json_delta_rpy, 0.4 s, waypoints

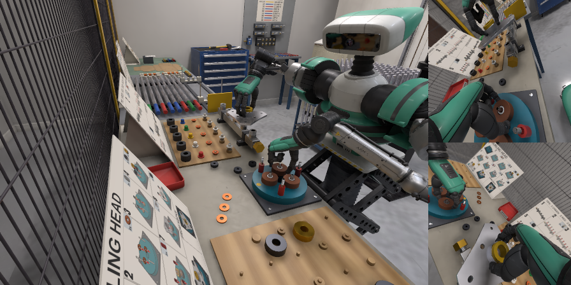R 406 -167 155, 0 1 -100, 90 44 0, 39, tips 16 19 124, 24 73 125, 7 74 125, -10 43 55, -22 42 51. L 397 80 52, 0 0 -100, -49 87 0, 28, tips 15 -17 124, 14 -76 125, 6 -44 66, -9 -40 58, -21 -40 53. Base. Camera 805 591 480, -29 -83 -48, -95 32 1

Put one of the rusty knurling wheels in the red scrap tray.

{"right": {"position": {"x": -0.3, "y": 0.0, "z": 1.4}, "grip": 0.25, "thumb": {"thumb_x": 2.9, "thumb_y": 32.7, "thumb_z": -10.9}, "index": {"index_x": -2.8, "index_y": -17.5, "index_z": -4.6}, "middle": {"middle_x": 0.0, "middle_y": -15.5, "middle_z": -5.1}, "ring": {"ring_x": -0.2, "ring_y": 0.3, "ring_z": -0.2}, "little": {"little_x": 0.4, "little_y": 0.0, "little_z": 0.0}}, "left": {"position": {"x": -0.6, "y": 0.7, "z": 29.8}, "rotation": {"roll": 0.0, "pitch": -0.1, "yaw": 0.0}, "grip": 0.14, "thumb": {"thumb_x": 1.0, "thumb_y": -20.8, "thumb_z": -4.0}, "index": {"index_x": 2.5, "index_y": 19.6, "index_z": -4.1}, "middle": {"middle_x": 0.0, "middle_y": -1.0, "middle_z": -3.0}, "ring": {"ring_x": -1.0, "ring_y": -1.5, "ring_z": -1.6}, "little": {"little_x": 0.1, "little_y": -0.7, "little_z": -0.9}}, "base": {"forward": -0.1, "left": -0.1, "turn_left": 0.0}}
